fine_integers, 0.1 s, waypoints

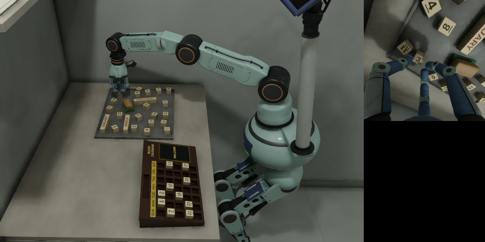R 628 -280 56, 4 -2 -100, -9 100 -2, 23, tips 0 -37 147, 9 5 147, -9 5 147. Base. Camera 443 1186 960, -7 -80 -60, -100 7 2
62752,-27994,5650,-1460,31009,-308,2303,0,-3733,14680,938,550,14711,-881,539,14708,0,0,0

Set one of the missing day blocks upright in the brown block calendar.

62675,-27960,3850,-1321,31022,-306,2304,0,-3781,14683,904,515,14688,-827,527,14685,40,-86,0
